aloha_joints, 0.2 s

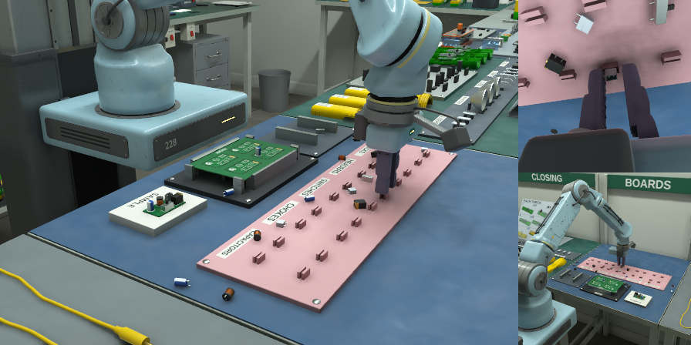R joints -5 50 -25 92 14 51 135, 613 -105 22, 0 0 -100, 0 100 0, 16. Torso joints 487. Base. Camera 839 -766 319, -50 78 -38, 84 54 0
[-0.084, 0.875, -0.428, 1.612, 0.244, 0.888, 2.347, 0.22, 0.487, 0.000, 0.000, 0.000]

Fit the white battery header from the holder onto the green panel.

[-0.085, 0.874, -0.429, 1.611, 0.243, 0.891, 2.347, 0.00, 0.487, 0.000, 0.000, 0.000]
